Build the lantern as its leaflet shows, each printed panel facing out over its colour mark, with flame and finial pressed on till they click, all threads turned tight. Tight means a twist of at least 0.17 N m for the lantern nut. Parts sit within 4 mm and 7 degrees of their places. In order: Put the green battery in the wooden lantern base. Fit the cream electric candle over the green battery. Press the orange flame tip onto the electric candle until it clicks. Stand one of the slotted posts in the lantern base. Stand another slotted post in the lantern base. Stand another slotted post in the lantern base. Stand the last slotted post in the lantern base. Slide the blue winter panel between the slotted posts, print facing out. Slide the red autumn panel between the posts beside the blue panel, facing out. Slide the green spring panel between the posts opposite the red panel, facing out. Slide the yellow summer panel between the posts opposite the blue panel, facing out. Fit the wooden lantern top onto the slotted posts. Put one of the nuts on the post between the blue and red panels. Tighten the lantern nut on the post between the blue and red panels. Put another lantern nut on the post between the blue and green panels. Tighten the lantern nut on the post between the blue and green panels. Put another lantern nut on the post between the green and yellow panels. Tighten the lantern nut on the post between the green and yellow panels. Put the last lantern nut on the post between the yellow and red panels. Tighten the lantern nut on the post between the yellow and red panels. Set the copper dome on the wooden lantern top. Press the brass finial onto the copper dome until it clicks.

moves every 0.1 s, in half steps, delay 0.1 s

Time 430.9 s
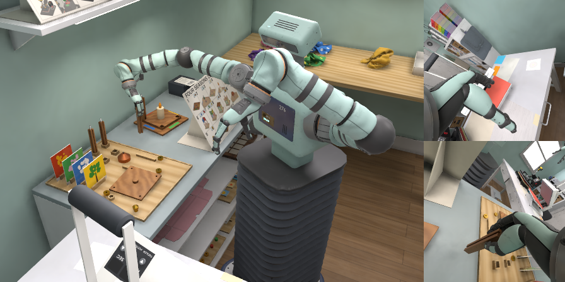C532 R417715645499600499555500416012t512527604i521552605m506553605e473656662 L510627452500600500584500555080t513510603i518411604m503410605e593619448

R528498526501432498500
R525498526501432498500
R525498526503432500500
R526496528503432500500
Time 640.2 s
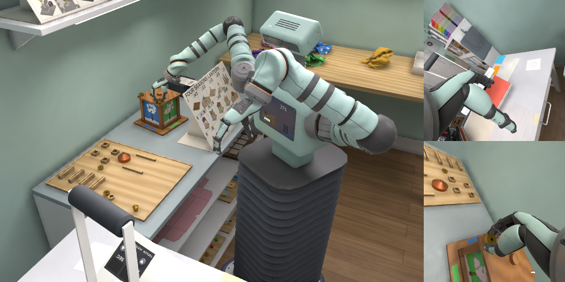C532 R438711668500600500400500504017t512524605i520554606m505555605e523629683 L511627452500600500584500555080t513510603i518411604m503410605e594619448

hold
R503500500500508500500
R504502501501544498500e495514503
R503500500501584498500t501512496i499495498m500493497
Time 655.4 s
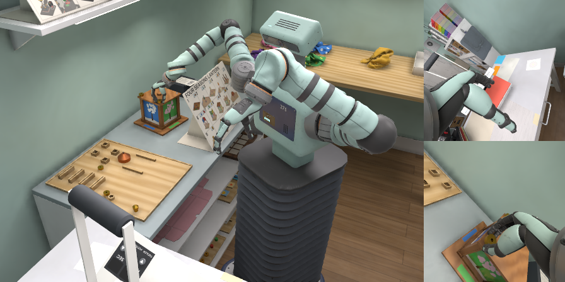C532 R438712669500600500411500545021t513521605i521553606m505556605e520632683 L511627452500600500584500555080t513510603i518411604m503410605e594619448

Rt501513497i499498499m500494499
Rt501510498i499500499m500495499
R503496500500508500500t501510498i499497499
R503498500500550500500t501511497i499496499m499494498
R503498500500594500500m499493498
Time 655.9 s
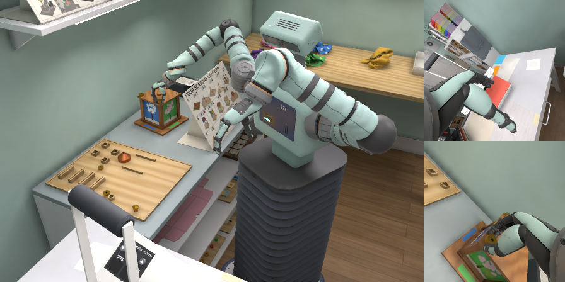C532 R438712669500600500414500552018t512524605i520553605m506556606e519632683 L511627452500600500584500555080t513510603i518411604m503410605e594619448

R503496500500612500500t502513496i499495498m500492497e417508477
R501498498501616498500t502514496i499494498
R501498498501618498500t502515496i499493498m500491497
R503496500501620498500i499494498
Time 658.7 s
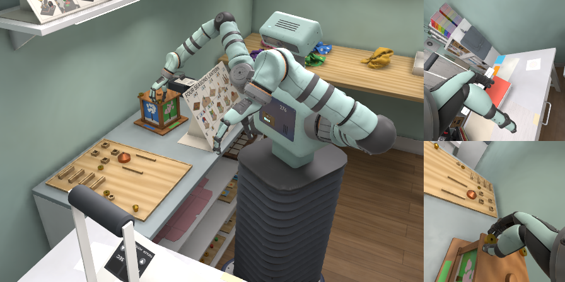C532 R438712669500600500411500454022t513522605i521555605m506557605e514623678 L511627452500600500584500555080t513510603i518411604m503410605e593619448

Rt500493500i500508500m500506500
Rt500495500i499506500
hold
hold
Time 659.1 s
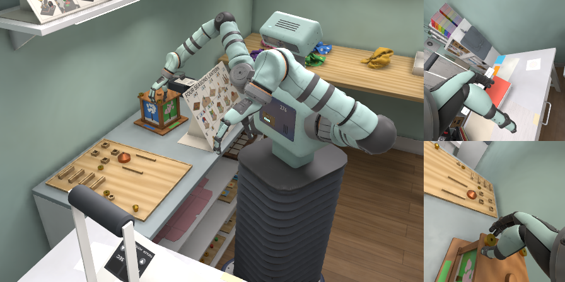C532 R438712669500600500412500453034t513516605i520563605m506563606e514623678 L511627452500600500584500555080t513510603i518411604m503410605e593619448

hold
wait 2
R503496500501452498500
R503498500501404498500
R502498501500388500500
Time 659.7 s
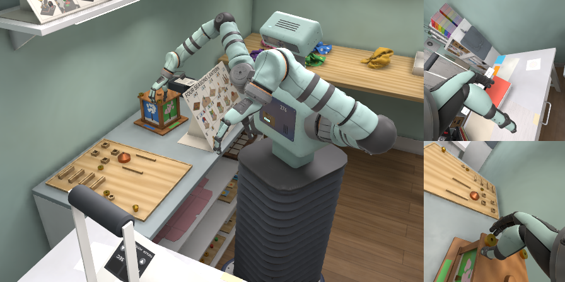C532 R438712669500600500419501441035t513516605i520563605m506563606e513625679 L511627451500600500584500555080t513510603i518411604m503410605e593619448

R500498503499386502500
R500496500500384500500
R501496498500384500500
R504496498501386498500
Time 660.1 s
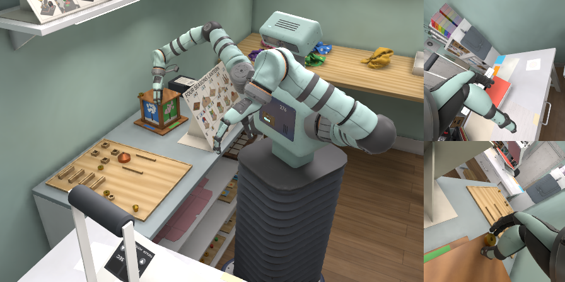C532 R438712669499600500481500402035t513516605i520563605m506563606e499634677 L511627452500600500584500555080t513510603i518411604m503410605e594619448

R504496498501386498500
R503496500501386498500e442526464
R503496500501386498500
R501496498501384498500
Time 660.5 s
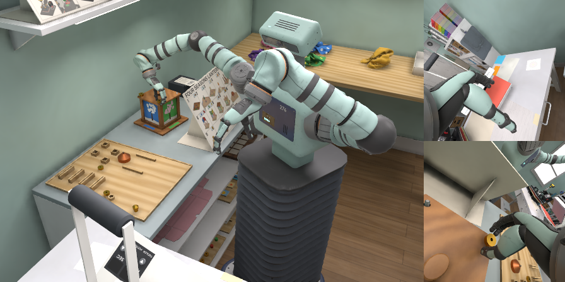C532 R438712669499600499571500430035t513516605i520563605m506563606e485641670 L511627452500600500584500555080t513510603i518411604m503410605e594619448

R503498500501384498500
R503496500503386500500
R503496500503386500500
R503496500501384498500
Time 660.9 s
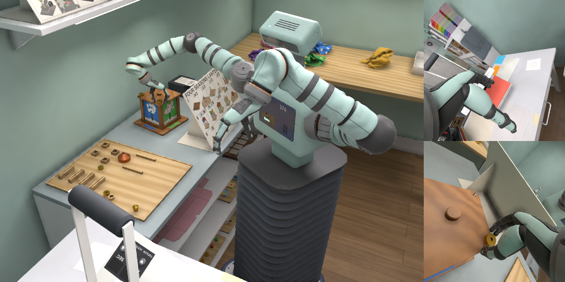C532 R438712669500600499600500509035t513516605i520563605m506563606e481640667 L511627452500600500584500555080t513510603i518411604m503410605e594619448

R503496500500384500500
R503496500502386501500
R501496498502388501500
R503496500500388500500
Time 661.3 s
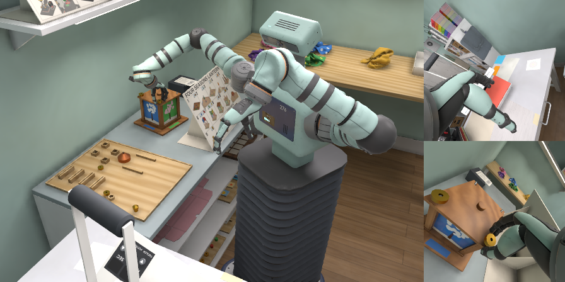C532 R438712669500600500556500583035t513516605i520563605m506563606e488637671 L511627452500600500584500555080t513510603i518411604m503410605e594619448

R503496500500388500500e567488536
R503496500500388500500
R504498498497388500500
R504498501497388500500e589492528
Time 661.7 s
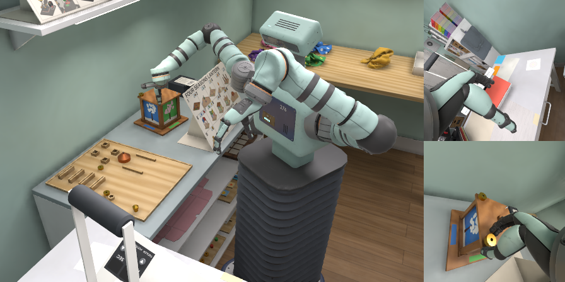C532 R437712669500600501473499596035t513516605i520563605m506563606e502634679 L511627452500600500584500555080t513510603i518411604m503410605e594619448

R504496501497394500500t500504500i500498500m500497500
R504496501499436502500t500506500i500496500m500494500
R503496503499480502500t500506500i500496500
Rt500505500i500496500m500494500
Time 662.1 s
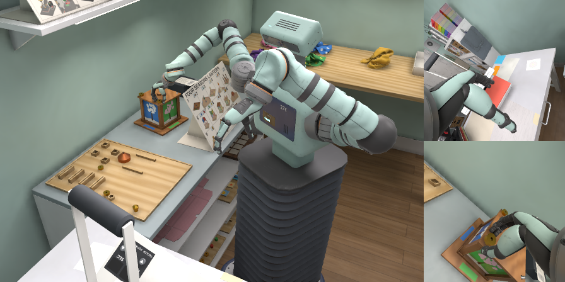C532 R438712668500600501417500555030t513518605i520561605m506561606e517632683 L511627452500600500584500555080t513510603i518411604m503410605e594619448

Rt500505500i500496500m500494500
Rt500504500i500496500m500494500
R503496503499500502500t500500499i500496500m500499499
Rt500499499i500496500
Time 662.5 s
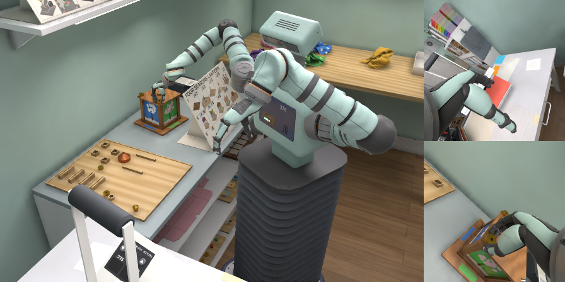C532 R438712669500600501416500555020t513523605i520556605m506555606e518632683 L511627451500600500584500555080t513510603i518411604m503410605e594619448

R503498500i500496500
Rt500502500i501500500m500499500
Rt500508498i500499499m499496499
Rt501512497i499497498m499494498
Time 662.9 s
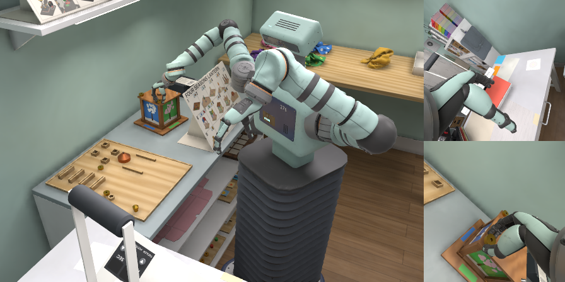C532 R438712669500600500416500554021t513521604i520554606m506555605e518632683 L511627452500600500584500555080t513510603i518411604m503410605e594619448

R503496500500508500500
R504496501500548500500i499496499
R502496501500592500500e434508486
R500496500500612500500t501511498i500495499m500494498
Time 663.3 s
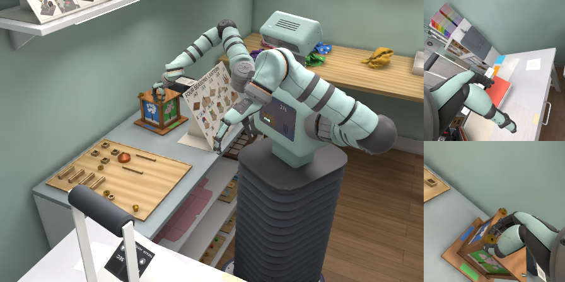C532 R438712669500600500425500567017t513524604i519554604m505555605e515632682 L511627452500600500584500555080t513510603i518411604m503410605e594619448

R501496498501614498500t501512497m500493498
R501496498501614498500t501513496i499494498m500492497
R504496498503616500500t501513496
R504496498503616500500
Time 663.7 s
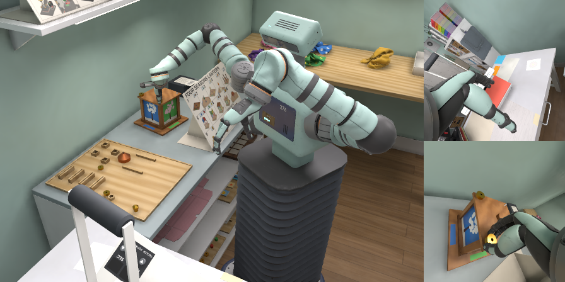C532 R438712669500600499501501600017t513524604i520553605m505555605e497635676 L511627451500600500584500555080t513510603i518411604m503410605e594619448

R504496498501616498500
R504496498500614500500
R504496498500614500500
R501496498500614500500
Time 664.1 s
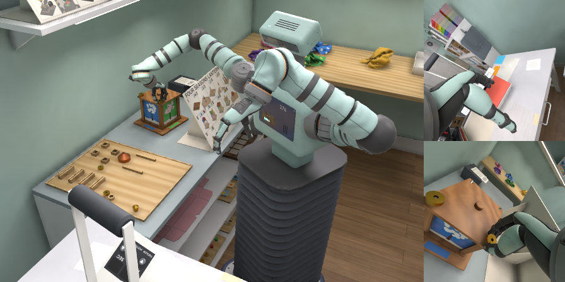C532 R438712669500600500578500563016t512525604i520553604m505555605e485638670 L511627452500600500584500555080t513510603i518411604m503410605e594619448

R501496498500612500500e479512485
R503496500500612500500
R503496500500612500500
R504496501500612500500
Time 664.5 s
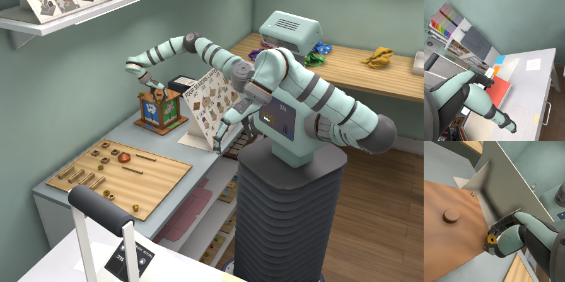C532 R438712669500600500598500481016t512524604i520553604m505555605e481641667 L511627452500600500584500555080t513510603i518411604m503410605e594619448

R504496501502612501500
R504496501502614501500
R503496500499614502500
R503496500499614502500
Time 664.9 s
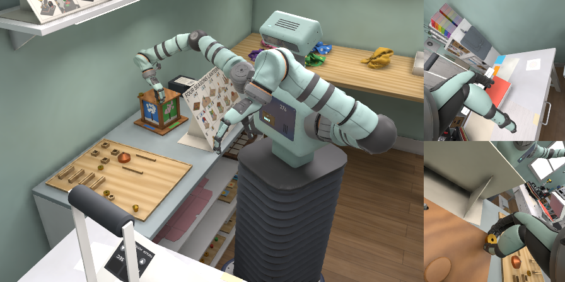C532 R438712669501600501549500413016t512525604i520553604m505555605e488639672 L511627452500600500584500555080t513510603i518411604m503410605e594619448

R504496501500614503500e582464533
R504496501500614503500
R504496498500614503500
R503496500500614503500
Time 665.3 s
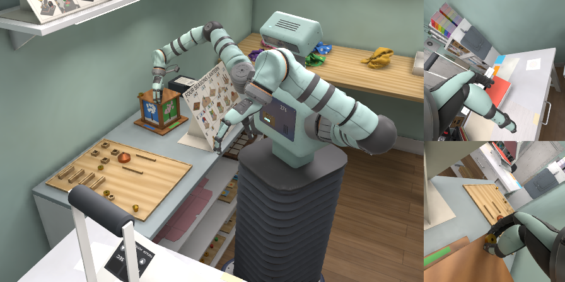C532 R438712669501600500465501406016t512524604i520553604m505555605e504632678 L511627451500600500584500555080t513510603i518411604m503410605e594619448

R503496500500606503500t502510498i499496499m500493498
R503496500500564503500t500503499i500499499m500498499
R501496498499522502500t500499500i500501500m500501500
R501496498t500499500m500502500
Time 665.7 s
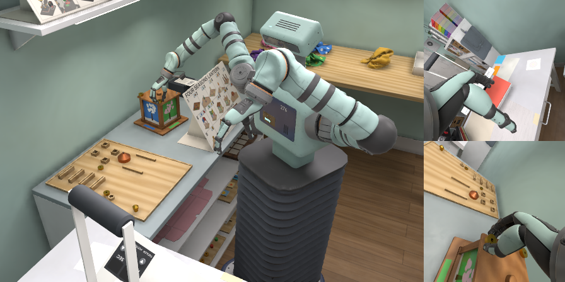C532 R438712669500600500412500452017t513524604i519553604m506555605e514623678 L511627451500600500584500555080t513510603i518411604m503410605e593619448

Rt500499500i500502500m500502500
Rt500498500i500503500m500503500
Rt500495500i500507500m500506500
Rt500493500i500507501m500506500
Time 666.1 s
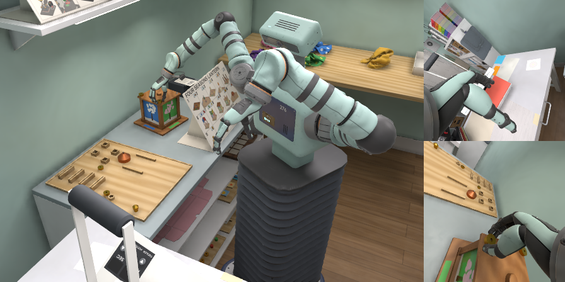C532 R438712669500600500411500454021t513522604i520555604m506557605e514623678 L511627452500600500584500555080t513510603i518411604m503410605e593619448

Rt500495500
hold
Ri500501500
Ri500501500
hold
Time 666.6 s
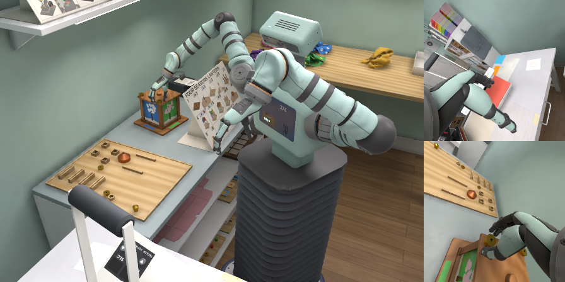C532 R438712669500600500411500454034t512516604i520562605m506563605e514623678 L511627452500600500584500555080t513510603i518411604m503410605e593619448

hold
R503498500500452500500e493530515
R503498500500402500500
R502498501500386500500
R500498503500384500500
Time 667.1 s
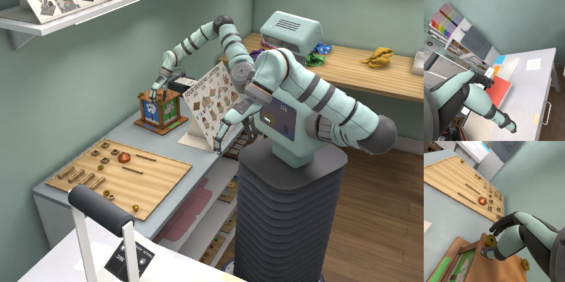C532 R438712668500600500426500433035t512515604i520563605m506563605e511628680 L511627451500600500584500555080t513510603i518411604m503410605e594619448

R502496501500384500500
R501496498500384500500
R504496498500386500500
R504496498501386498500
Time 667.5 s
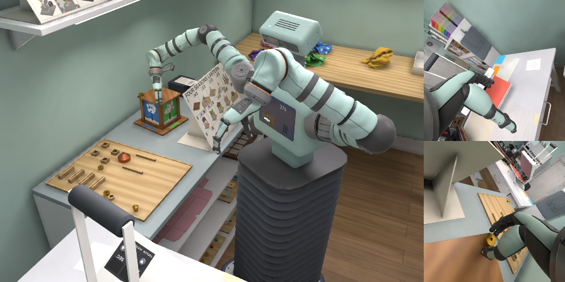C532 R438712669499600500515500401035t512515604i520563605m506563605e494636675 L511627452500600500584500555080t513510603i518411604m503410605e594619448

R503496500501384498500
R503498500501384498500
R503498500503386500500e469504474
R503496500503386500500
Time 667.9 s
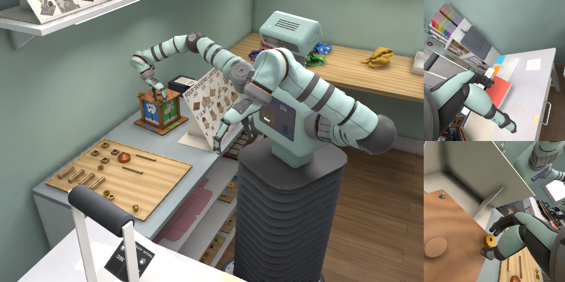C532 R438712669499600499579500439035t512515604i520563605m506563605e483642669 L511627452500600500584500555080t513510603i518411604m503410605e594619448

R504496498501384498500
R504496498501384498500
R503496500502384501500
R503496500502384501500
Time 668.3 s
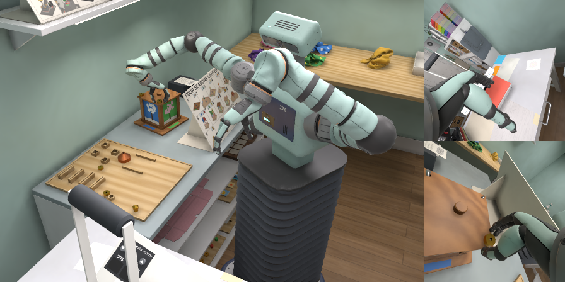C532 R438712669500600499595500531035t512515604i520563605m506563605e482640668 L511627452500600500584500555080t513510603i518411604m503410605e594619448

R503496500501386498500
R503496500500388500500
R503498500500386500500
R503498500500386500500
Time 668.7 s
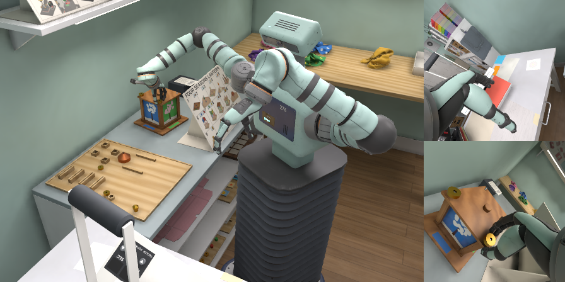C532 R438712669500600500536500593035t512515604i520563605m506563605e491636673 L511627452500600500584500555080t513510603i518411604m503410605e594619448

R503496500499388502500e577490536
R504496501499388502500
R503498500497388500500
R504498501497396500500t500503500i500497500m500497500e581500522
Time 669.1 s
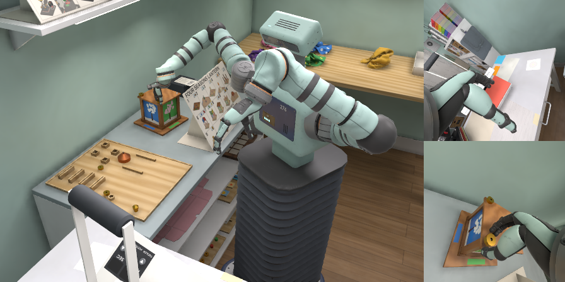C532 R438712669500600501451500587035t512515604i520563605m506563605e507633681 L511627452500600500584500555080t513510603i518411604m503410605e594619448

R503496503499436502500t500505500i500495500m500495500
R502496501499478502500m500495500
Rt500504500i500495500m500495500
Rt500504500i500495500m500495500
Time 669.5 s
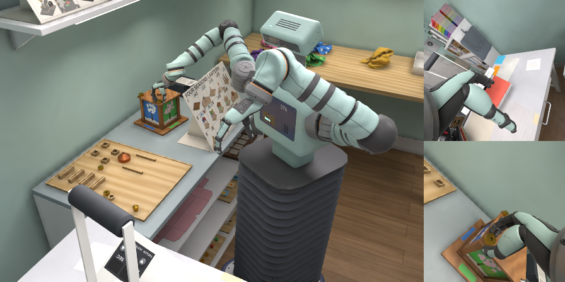C532 R438712669500600501415500553028t512518604i520559605m506560605e518633683 L511627452500600500584500555080t513510603i518411604m503410605e594619448

Ri500495500m500495500
Rt500504500i500495500m500499500
R504496501t500499500i500495500
Rt500504499i500498499m500497499
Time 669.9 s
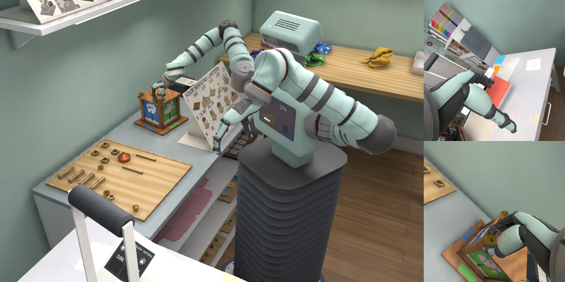C532 R438712669500600500415500553020t513522604i520554606m506555606e518633683 L511627452500600500584500555080t513510603i518411604m503410605e594619448

Rt501513496i499495498m499492497
R503496500500508500500t501514496i499495498
R503496500500546500500t502515496i499494498m499492497
R503496500500588500500t502515496i499493498m500491497
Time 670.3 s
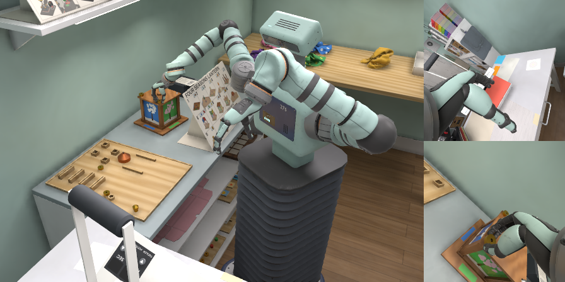C532 R438712669500600500416500555017t513523604i520552605m505554605e518633683 L511627452500600500584500555080t513510603i518411604m503410605e594619448

R503496500500608500500t502517494i499492497m500490496e420506477
R500496500502612501500t502519493i498491496m500489495
R501496498503610500500t502522492i498490496m500488495
R503496500501610498500
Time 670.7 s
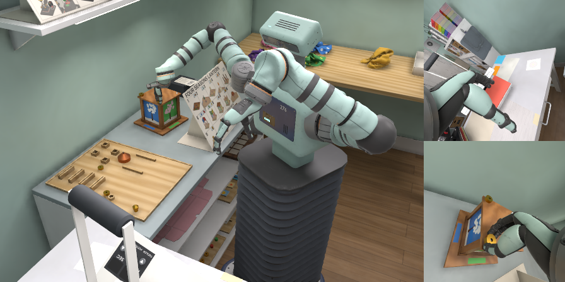C532 R438712669500600499475501597016t513524604i520552605m505554605e502634679 L511627452500600500584500555080t513510603i518411604m503410605e593619448

R506496500500612500500
R504496498501612498500m499488495
R503496500501610498500
R503496500501610498500
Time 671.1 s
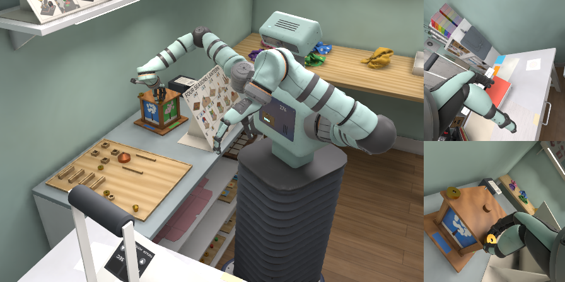C532 R438712669500600499556500583016t513524604i520552604m506554605e488637672 L511627452500600500584500555080t513510603i518411604m503410605e594619448

R503496500502610501500e468510476
R503496500502608501500
R503494500500608500500
R503496500500608500500
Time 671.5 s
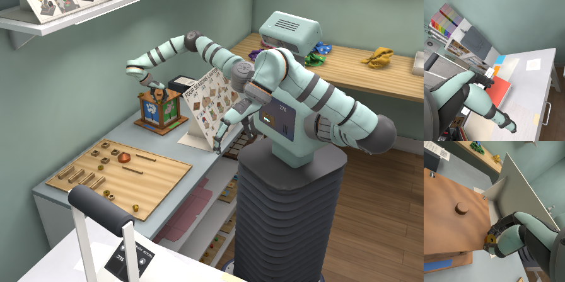C532 R438712669500600500599500513016t513524604i520552604m506554605e481640667 L511627452500600500584500555080t513510603i518411604m503410605e594619448

R503496500500608500500
R503496500499608502500
R504496501500608503500
R504496501502610501500
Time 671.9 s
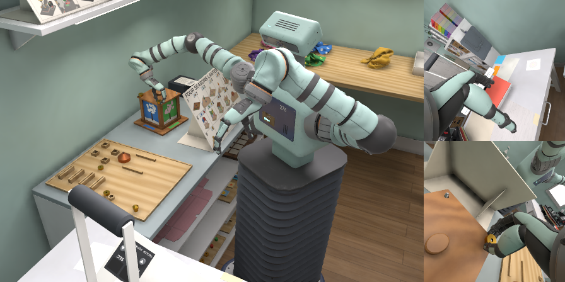C532 R438712669500600500577500436016t512525604i520552604m506554605e483641669 L511627452500600500584500555080t513510603i518411604m503410605e594619448

R502496501499610502500
R502496501499610502500
R503496503500610503500e581464532
R504496501500608503500
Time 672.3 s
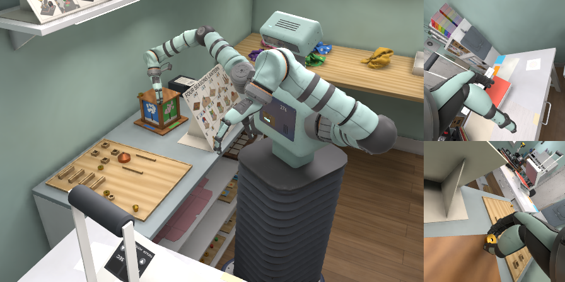C532 R438712669501600500503500400016t512525604i520552604m506555605e496635676 L511627452500600500584500555080t513510603i518411604m503410605e594619448

R503496500499592502500
R502496501499574502500
R502498501500556503500t507521492i498491497m499487494
R502498501502542501500
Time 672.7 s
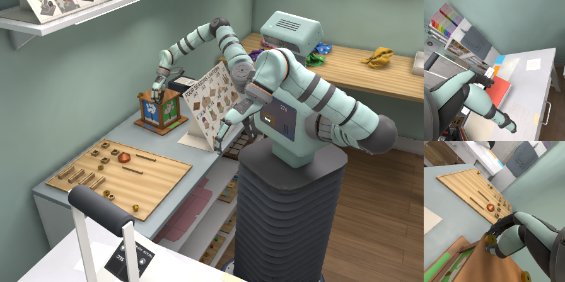C532 R438712669501600500438500422015t509525603i521551604m506555605e510628679 L511627451500600500584500555080t513510603i518411604m503410605e594619448

R502498501502528501500
R502498501502516501500t507516495i498494498m500490496e512498502
R502498501500508500500t503505499i499498499m500496499
Rt500499500i500501500m500501500
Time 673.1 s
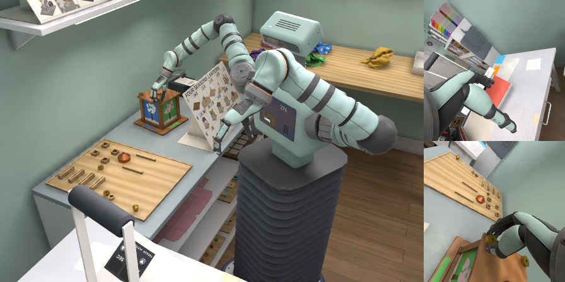C532 R438712669500600500421500438015t508525603i521551604m505555605e514626679 L511627451500600500584500555080t513510603i518411604m503410605e593619448

Rt501499500i500502500
Rt501498500i500502500m500502500
Rt501498500i500501500m500502500
R503496500t501494500i500505500m500506500
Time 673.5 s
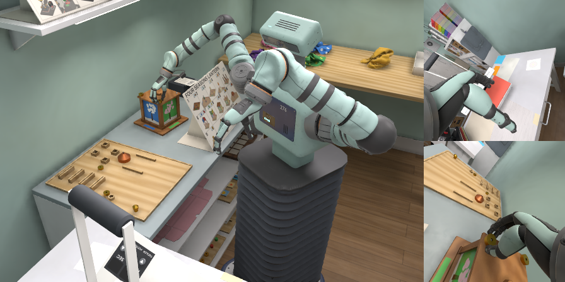C532 R438712669500600500420500439019t507523604i521554605m505556605e514626679 L511627452500600500584500555080t513510603i518411604m503410605e593619448

Rt503493501i500509501m500506500
Rt503494501i499509501
Rt503497501i499505501
Rt502499500i499501500
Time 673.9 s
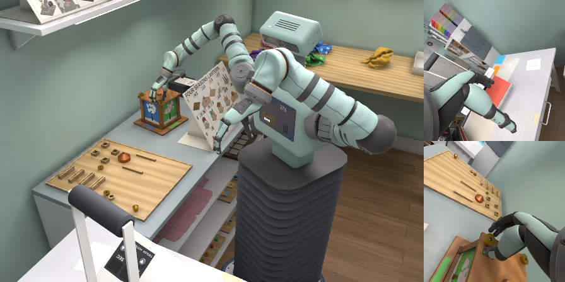C532 R438712669500600500421500439033t510517604i521562605m505563606e514626679 L511627452500600500584500555080t513510603i518411604m503410605e594619448

Rt502500500
hold
hold
R503496500500460500500
R503496500500424500500t500503500i500497500m500497500
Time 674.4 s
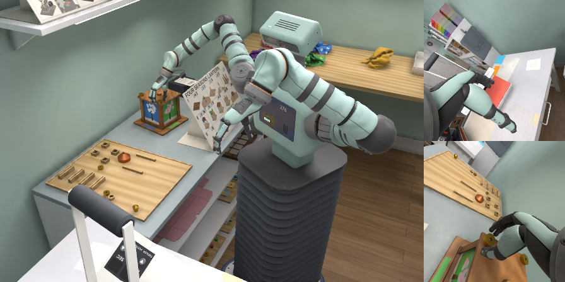C532 R438712669500600500423500436034t513516604i520563605m505563606e514626679 L511627452500600500584500555080t513510603i518411604m503410605e594619448

R503496500499444502500t500505500i500494500m500494500
hold
Rt500504500i500494500m500494500
Rt500504500i500494500m500494500
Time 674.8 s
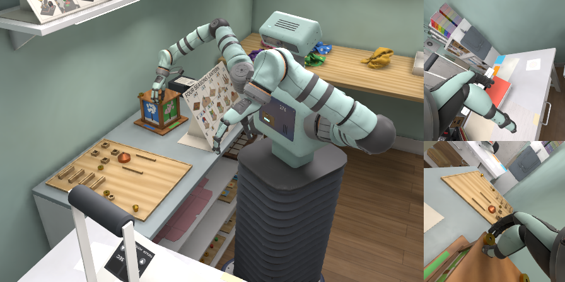C532 R438712669500600500448500415025t513520604i520557605m505558606e509630680 L511627452500600500584500555080t513510603i518411604m503410605e593619448

Rt500504500i500494500m500494500
R503496500t500504500i499500499m500499499
Rt500501500i499497499m500498499
Rt501509497i499493498m500494497
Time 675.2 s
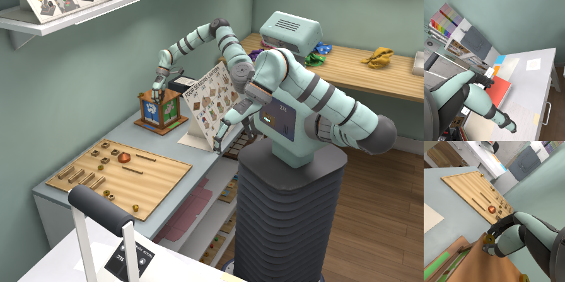C532 R438712669500600500448500415020t513522605i520555606m505555606e509630680 L511627451500600500584500555080t513510603i518411604m503410605e594619448

Rt502518494i498488497m499489496
R503496500500502500500t502523491i498486495m499487494
R503496500500512500500m499488495
R503496500500526500500t502522492i498486495
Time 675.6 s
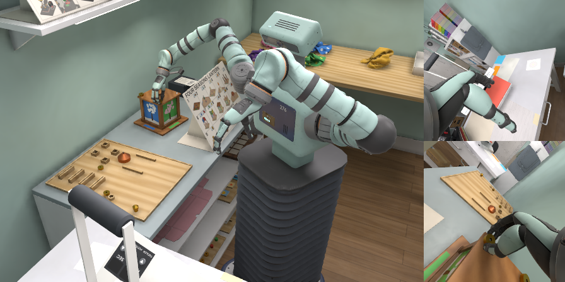C532 R438712669500600500446500416016t512524604i521553605m505553605e509630680 L511627452500600500584500555080t513510603i518411604m503410605e594619448

R503496500500536500500i497487496
R504496501500538500500t504522492
R503496500500536500500
R502496501500534500500
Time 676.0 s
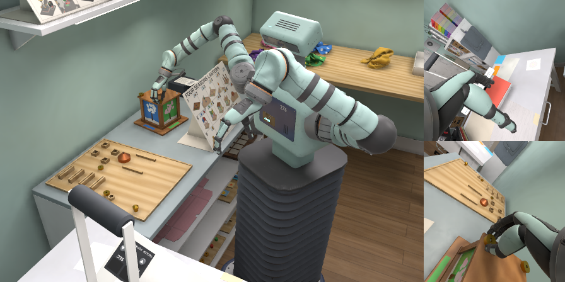C532 R438712669500600500426500432015t509525604i521552606m504553605e512627680 L511627451500600500584500555080t513510603i518411604m503410605e594619448

R502496501502526501500t508522492
R504496501502516501500t507517495i498491497m500491497
R504496501500508500500t503506499i499497499m500497499
Rt501499500i500501500m500501500
